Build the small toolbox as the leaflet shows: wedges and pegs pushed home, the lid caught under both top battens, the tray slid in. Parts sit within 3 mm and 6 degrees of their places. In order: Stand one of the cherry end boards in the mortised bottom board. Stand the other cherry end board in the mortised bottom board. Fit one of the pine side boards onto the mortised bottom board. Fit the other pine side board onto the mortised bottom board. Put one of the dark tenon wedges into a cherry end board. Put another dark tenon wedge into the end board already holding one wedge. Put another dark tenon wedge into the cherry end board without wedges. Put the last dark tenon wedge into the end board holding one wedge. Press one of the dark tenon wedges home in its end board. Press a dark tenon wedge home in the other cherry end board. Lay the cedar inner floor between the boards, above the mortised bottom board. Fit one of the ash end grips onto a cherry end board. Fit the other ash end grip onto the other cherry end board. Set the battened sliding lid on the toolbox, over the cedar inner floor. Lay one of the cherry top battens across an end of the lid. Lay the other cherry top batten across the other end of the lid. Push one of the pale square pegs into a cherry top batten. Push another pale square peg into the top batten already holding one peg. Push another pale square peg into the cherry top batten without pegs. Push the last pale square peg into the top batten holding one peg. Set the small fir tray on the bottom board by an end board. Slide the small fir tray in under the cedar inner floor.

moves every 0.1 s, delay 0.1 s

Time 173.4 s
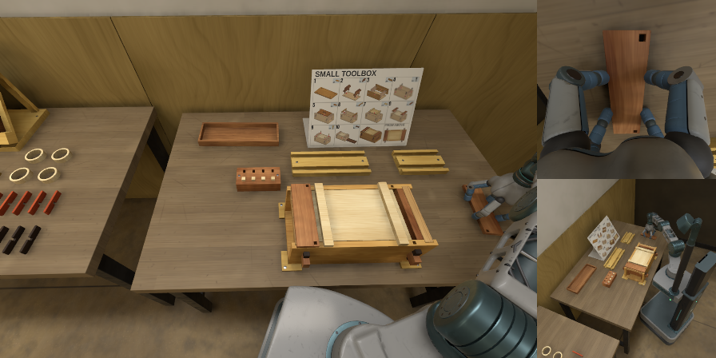C554 R687676349500600500437500578081t500451657i550500657m500550657r450500657e636598299 E522554

R478454495i472500492
R466459491500498500500
R456469488e477460474
R450476487500498501500
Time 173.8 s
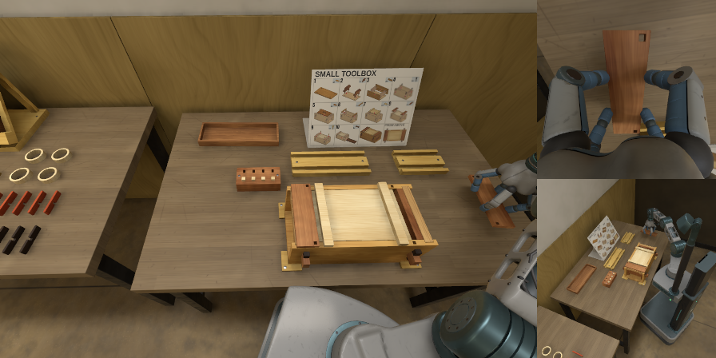C554 R676661346501600500436500576081t500450657i550500657m500550657r450500657e628580290 E522554

R448480486500497501500
R447482487499497501500
R448482487499498501500
R448483487499498501500
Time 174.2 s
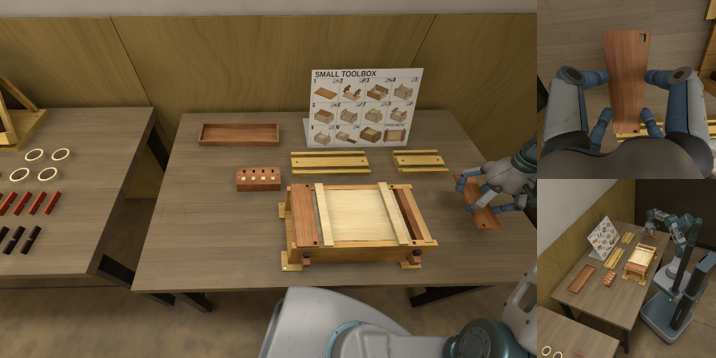C554 R654653340501600500433501574081t500450657i550500657m500550657r450500657e616567280 E522554

R448483486500497501500
R447482486500497501500
R447482487
R448483487499498501500
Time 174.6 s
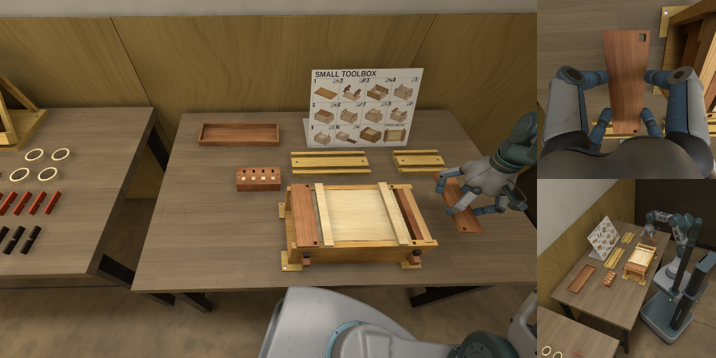C554 R632645334501600500431500572081t500450657i550500657m500550657r450500657e604557269 E522554

R448483487499497501500
R450484488499497501500
R454488489
R468500493500499501500e491499490
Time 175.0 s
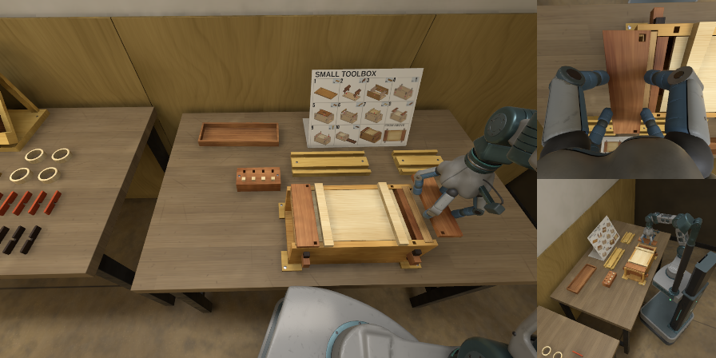C554 R611638329501600500428501570081t500450657i550500657m500550657r450500657e596552260 E522554

R483510497500499501500
R494509499
hold
hold
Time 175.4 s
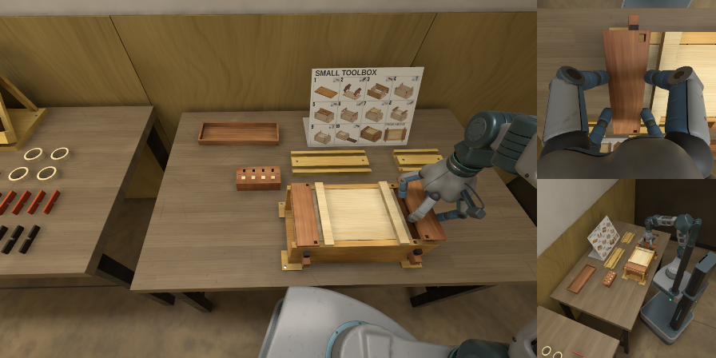C554 R604640327500600500428500569081t500450657i550500657m500550657r450500657e595551259 E522554

hold
R500506500500500501500
R500512500
R500514500
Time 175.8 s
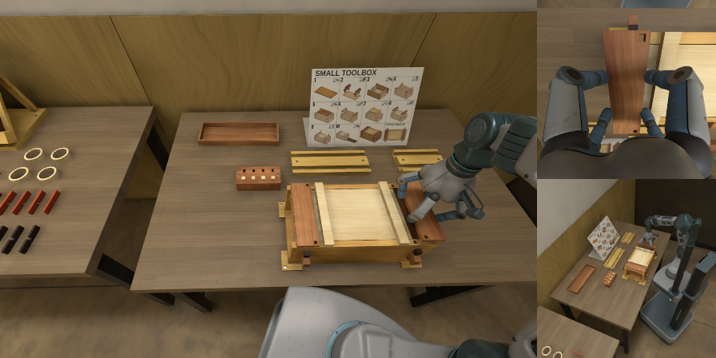C554 R604642327499600500428500569081t500450657i550500657m500550657r450500657e595552260 E522554

R500511500t500513498i478500495m500478495r521500495
R500506500t500504500i493500499m500492499r507500499
Rt500499500i501500500m500501500r499500500
R500501500t500497500i503500500m500503500r497500500
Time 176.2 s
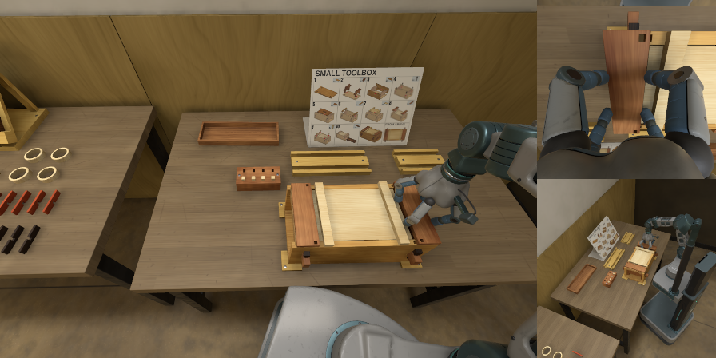C554 R604645327499600500428500569084t500449657i552500657m500552657r449500657e595552261 E522554

Rt500496500i504500500m500504500r496500500
hold
Ri502500500m500502500r498500500
hold
R500499500500500501500t500499500r499500500
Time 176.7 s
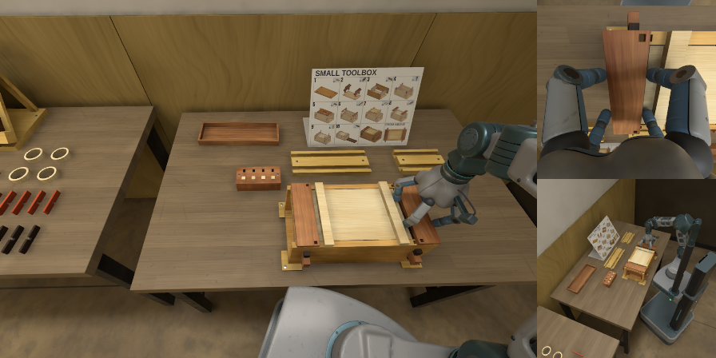C554 R604646327499600500428500569091t500445657i555500657m500555657r445500657e595552261 E522554

R501498501500500506500m500501500
R502496501499500511500
R502496500499500514500r499500500
R501496500500500515500
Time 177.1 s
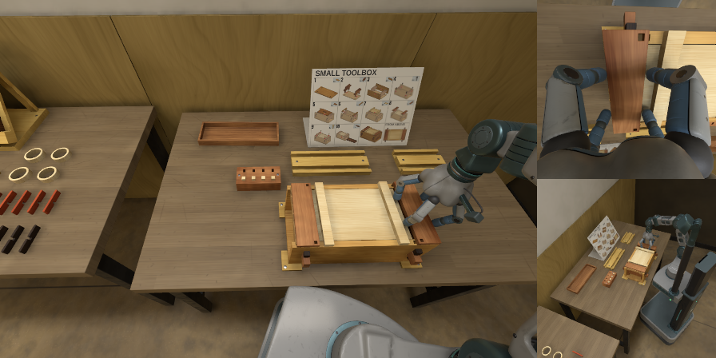C554 R604644327486599499428490569092t500445657i555500657m500556657r445500657e600553263 E522554

R499497499500500510500
R497499500
R495500500
R495500500
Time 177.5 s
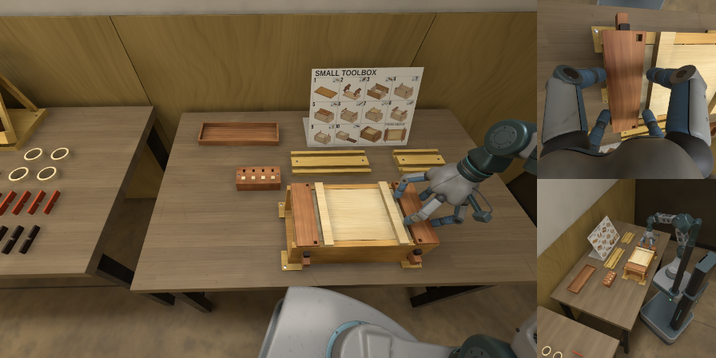C554 R603644327477597499429484569092t500445657i555500657m500556657r444500657e602554264 E522554

R497500500
R497500500
hold
R500500500
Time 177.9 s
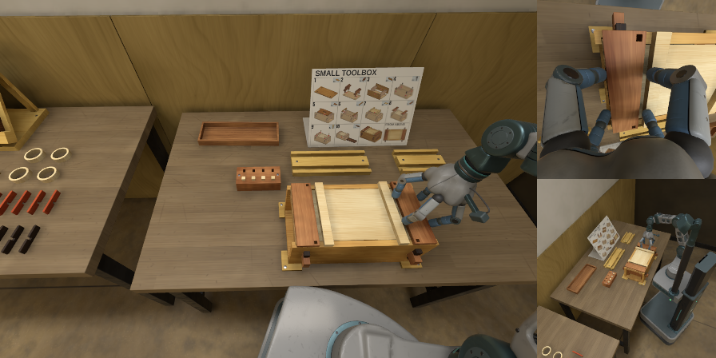C554 R601644327477597499429484569092t500445657i555500657m500556657r444500657e602554264 E522554

R502500500
R503500500
hold
hold
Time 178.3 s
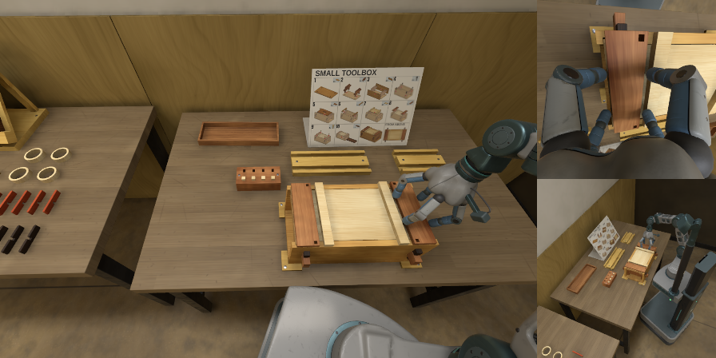C554 R602644327477597499429484569092t500445657i555500657m500556657r444500657e602554264 E522554

hold
R500487500
R499475500t500506500i494500500m500494500r506500500
R491466504t500512500i488500500m500488500r512500500
R480466509500500499500t500512500i488500500m500488500
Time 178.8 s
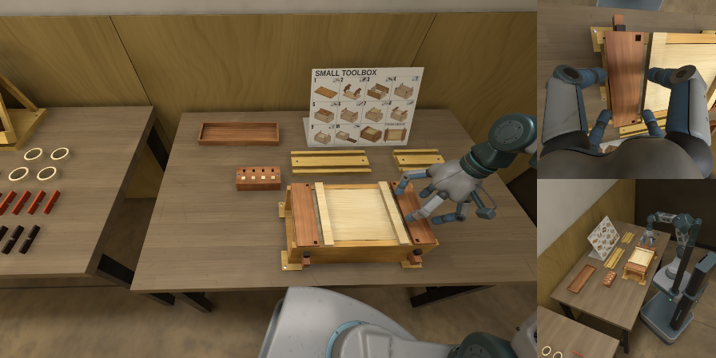C554 R601634328477597499429484569082t500450657i551500657m500551657r449500657e601552263 E522554

R466479516500500498500t500512500i488500500m500488500r512500500
R455495521499500497500t500511500i488500500m500488500r511500500
R450504524499500497500t500511500i488500500m500488500r511500500
R449507525500500497500t500511500i488500500m500488500r511500500
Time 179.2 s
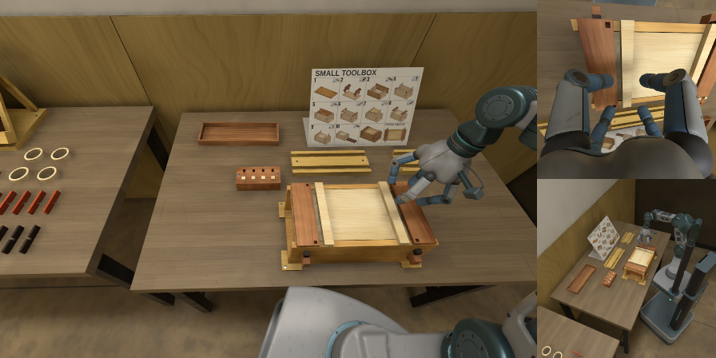C554 R586629335481598499429487569057t500463657i538500657m500539657r461500657e595551268 E522554

R450507523501500497500t500511500i488500500m500488500r511500500e484506522
R450506523501500496500t500504500i495500500m500493500r511500500
R450506523501500496500t500504500i495500500m500495500r504500500
R449507525501500497500t500503500i496500500m500496500r504500500
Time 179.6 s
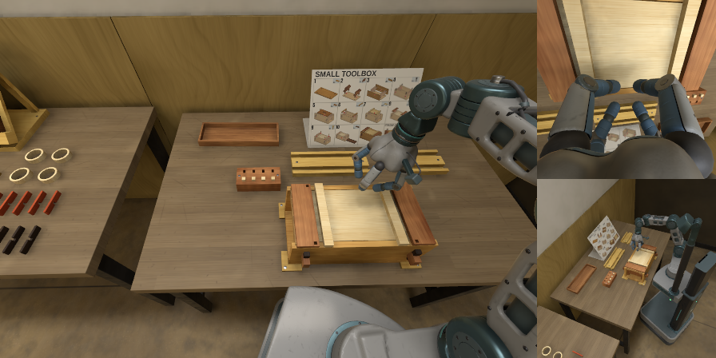C554 R565633345487599499428491569034t500473657i527500657m500527658r473500657e587555280 E522554

R449507524501500497500t500503499i495500498m500495498r503500498
R450506522501500497500t500509496i486500494m500486494r514500494
R450507523500500497500t500502500i496500499m500496499r503500499
R450507524500500497500t500505498i491500496m500491496r509500497
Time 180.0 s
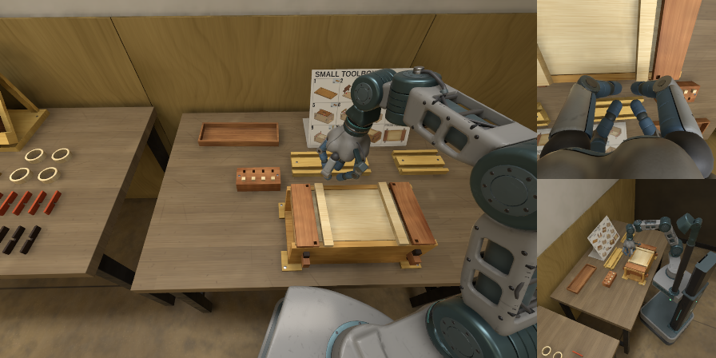C554 R540636356492600499428495569017t500480655i517500654m500517654r482500654e575558293 E522554

R451507524501500497500t500495502i506500503m500506503r493500503
R451508523501500497500t500497502i506500503m500506503r495500503
R454514521501500497500e464521529
R457520520501500497500
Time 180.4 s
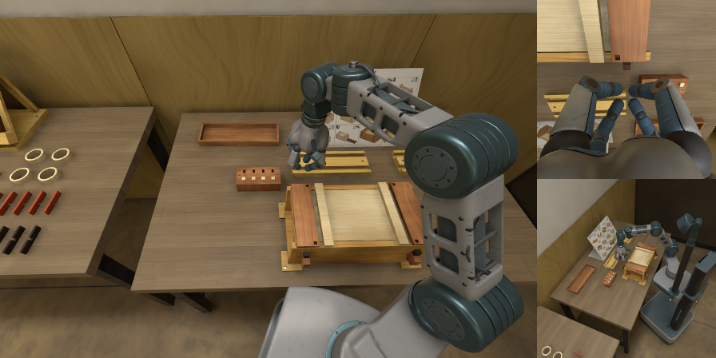C554 R522640365496600499428498569025t500477657i521500656m500521657r478500656e560565307 E522554

R465527516501500498500
R473533513501500498500m500501500
R483538509
R489538506
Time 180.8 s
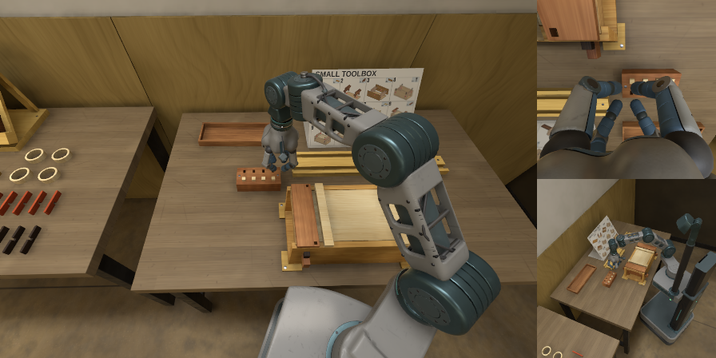C554 R508652371500600499428501569027t500477658i523500657m500523657r477500657e548574315 E522554

R495532503501500500500
R499524501
R501512500
hold
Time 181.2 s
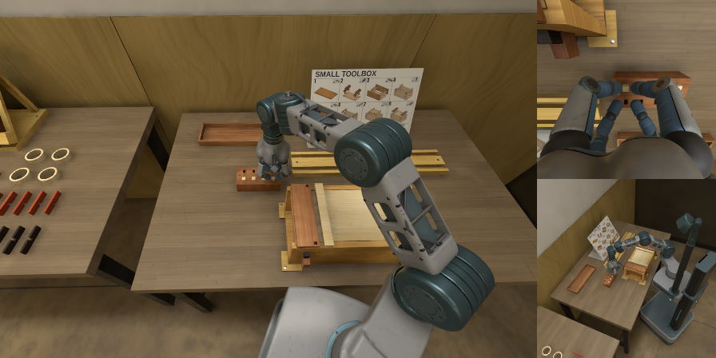C554 R505665373500600500428501569028t500477658i523500657m500523657r477500657e546578317 E522554

R501500500
hold
R500501500
R500506499
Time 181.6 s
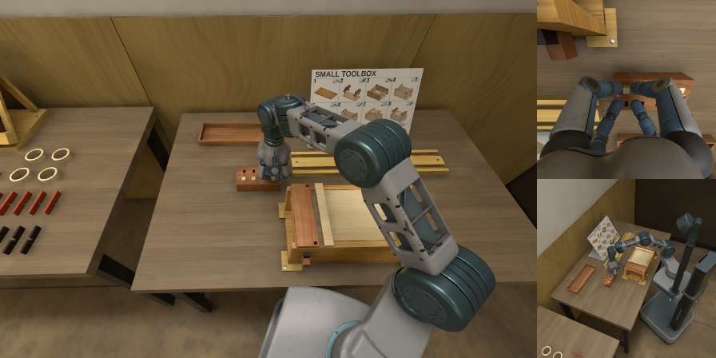C554 R506665373500600500428500569028t500477658i523500657m500523657r477500657e546578317 E522554

R500512499501500500500t500506500i495500500m500495500r505500500
R501513499
R500510500t500506500i495500500r505500500
R500505500t500504500i495500500m500495500r505500500
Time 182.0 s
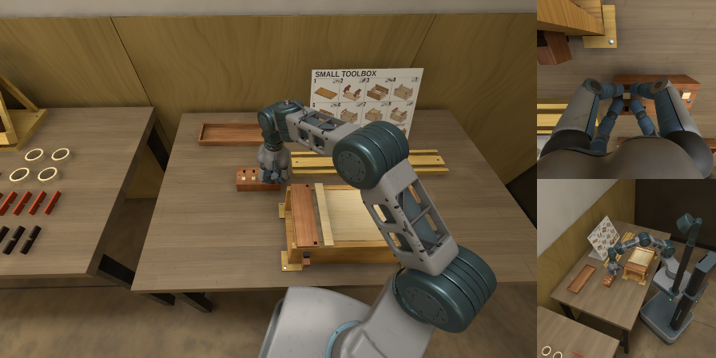C554 R506670372500600501428500569018t500482658i519500657m500519657r481500657e546579317 E522554

R500502500t500503498i496500498m500496498r504500498
Rt500507496i491500495m500490495r509500495
Rt500509495i487500493m500486493r513500493
hold
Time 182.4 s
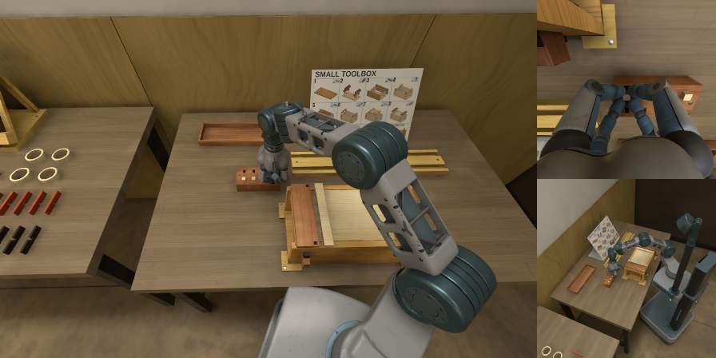C554 R506670372500600501428500569012t500485656i515500656m500517657r484500656e546579318 E522554

Ri488500494m500487493r513500494
R500498500t500508496i488500494
R500488500
R501476499
R509469497e510487491
R519467495e517485487
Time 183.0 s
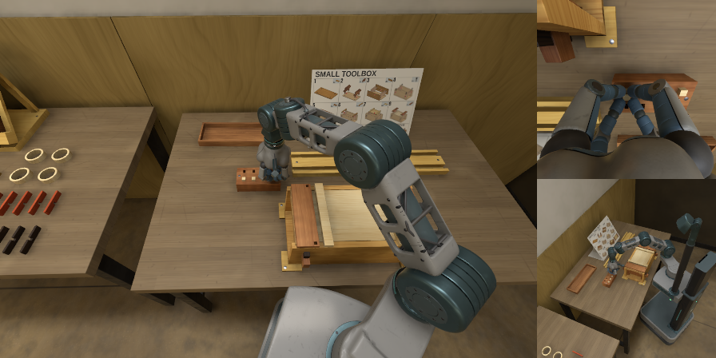C554 R507662372500600501428499569012t500485656i515500656m500516656r484500656e548575315 E522554

R533472492e526484482
R545478488
R551481487
R551481487
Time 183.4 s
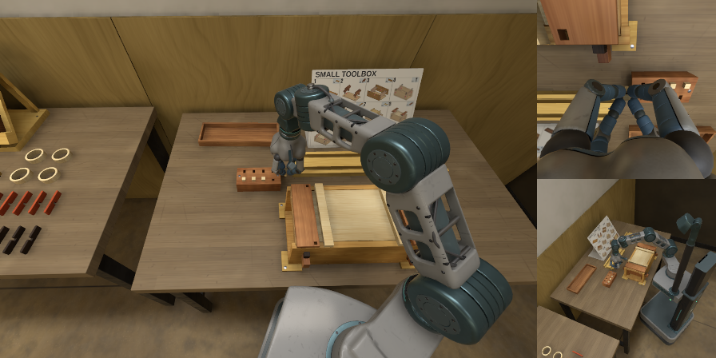C554 R522653368500600501428499569012t500485656i515500656m500516656r484500656e560568307 E522554

R550481487
R550481486
R550481487
R550482487
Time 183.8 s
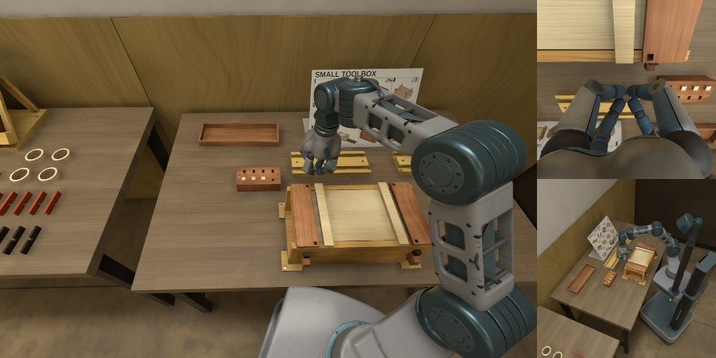C554 R544644362500600501428499569012t500485656i515500656m500516656r484500656e573561296 E522554

R551482487
R551481487
R551481487499500500500e522495481
R550481487e520496482
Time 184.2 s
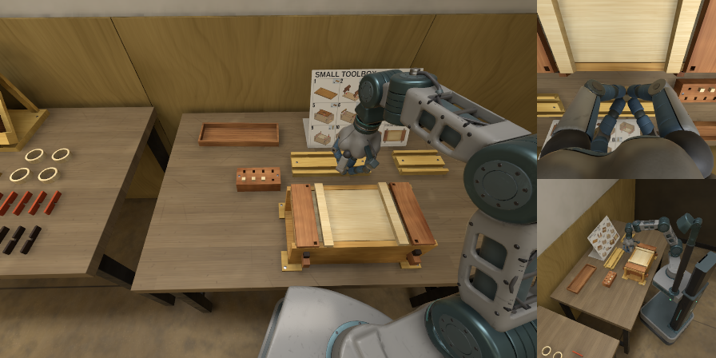C554 R565636357500600501428499569012t500485656i515500656m500516656r484500656e584557286 E522554

R550481487e519497482
R549483487
R546493488
R540505490499500499500
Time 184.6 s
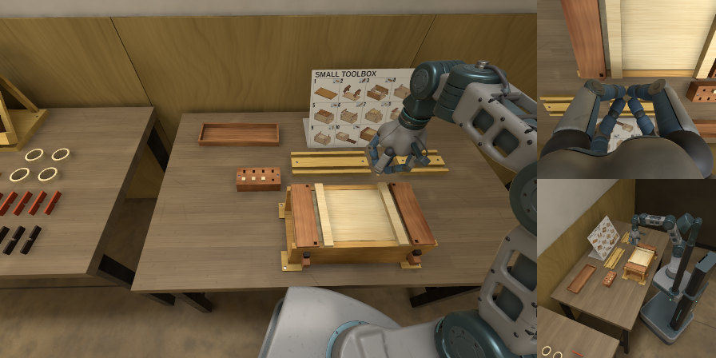C554 R587629351499600501428499569012t500485656i515500656m500516656r484500656e591555279 E522554

R524514494
R509518497
R502512500
hold
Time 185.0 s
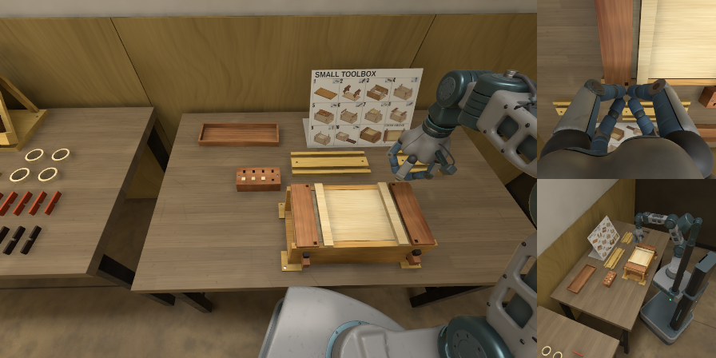C554 R596635349500600499428500569012t500485656i515500656m500516656r484500656e593556278 E522554

hold
R499500500
hold
hold
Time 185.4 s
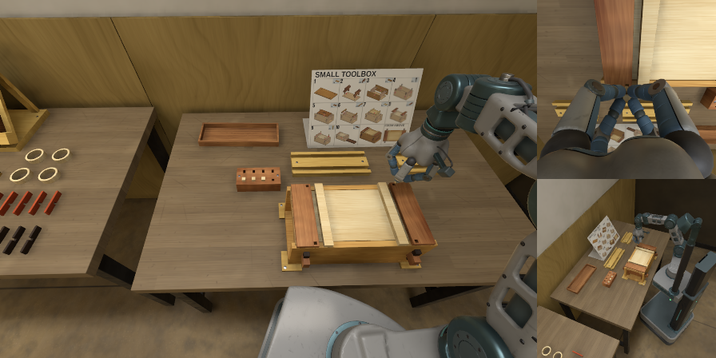C554 R596635349500600500428500569012t500485656i515500656m500516656r484500656e593556278 E522554

R500501500
R500502500501500501500
R500504500
R500504499
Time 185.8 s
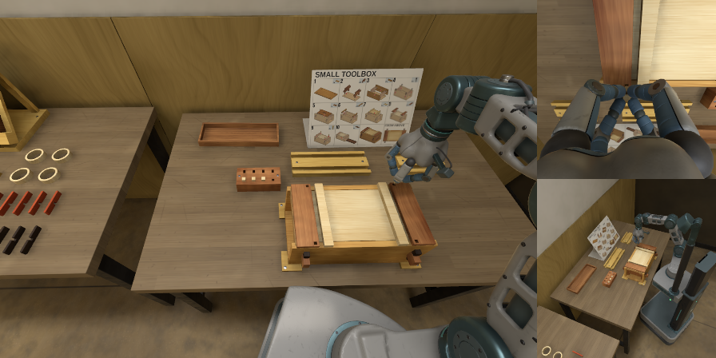C554 R596636349499600500428499569012t500485656i515500656m500516656r484500656e593556278 E522554

R499505500
R500505500
R500505500t500508497m500486493r513500493
R500504500
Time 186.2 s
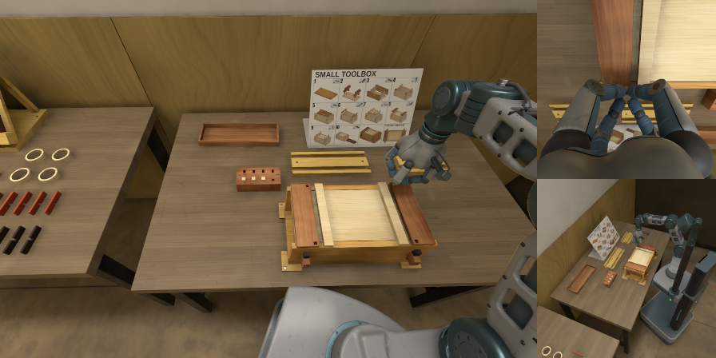C554 R596638349499600500428499569012t500485657i515500656m500516656r484500656e593556278 E522554

R500503500
R500502500
R500503500
R500503500
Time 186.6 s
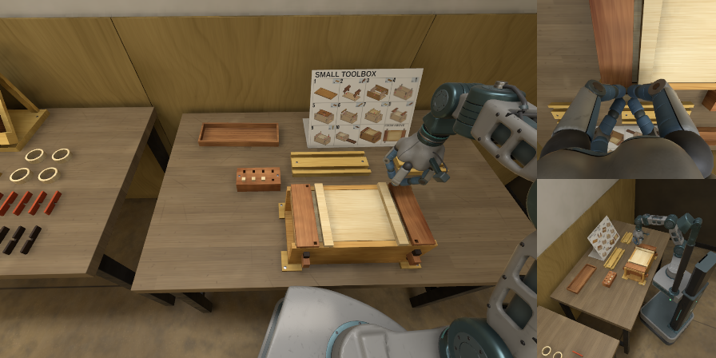C554 R596640349499600501428499569012t500485657i515500656m500516656r484500656e594557279 E522554

R500503500
R500504500
R500505500
R500506500
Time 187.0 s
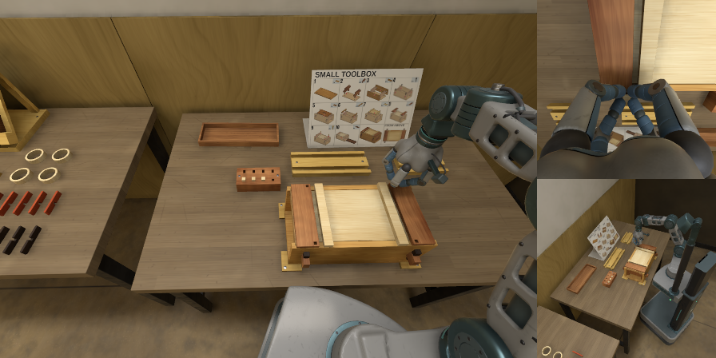C554 R596642349499600500428499569012t500485657i515500656m500516656r484500656e594557279 E522554

R500506500
R500505500
R500504500
R500505500
